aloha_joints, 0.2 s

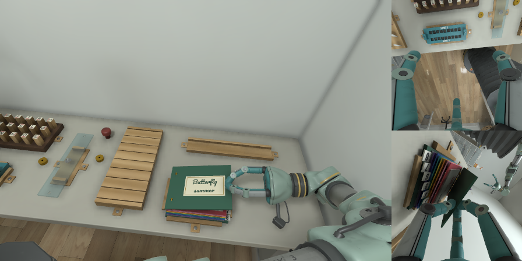R joints 71 99 -116 71 -32 111 11, 260 -526 90, 41 89 -21, 9 19 98, 0, tips 0 -10 146, 5 4 145, -5 4 145. L joints 124 31 -97 88 -107 127 -77, 484 165 328, 0 0 -100, 0 -100 0, 142, tips 0 82 147, 71 -41 147, -71 -41 147. Torso joints 291. Base. Camera 13 -316 595, 65 -26 -71, -32 -94 5
[2.159, 0.546, -1.688, 1.534, -1.865, 2.222, -1.350, 1.00, 0.000, 0.082, 0.147, 0.071, -0.041, 0.147, -0.071, -0.041, 0.147, 1.233, 1.736, -2.020, 1.245, -0.559, 1.943, 0.199, 0.00, 0.000, -0.010, 0.146, 0.005, 0.004, 0.145, -0.005, 0.004, 0.145, 0.291, 0.000, 0.000, 0.000]

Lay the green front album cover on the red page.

[2.159, 0.546, -1.688, 1.534, -1.865, 2.222, -1.350, 1.00, 0.000, 0.082, 0.147, 0.071, -0.041, 0.147, -0.071, -0.041, 0.147, 1.233, 1.735, -2.021, 1.243, -0.558, 1.945, 0.198, 0.00, 0.000, -0.014, 0.143, 0.006, 0.003, 0.142, -0.006, 0.003, 0.142, 0.291, 0.000, 0.000, 0.000]
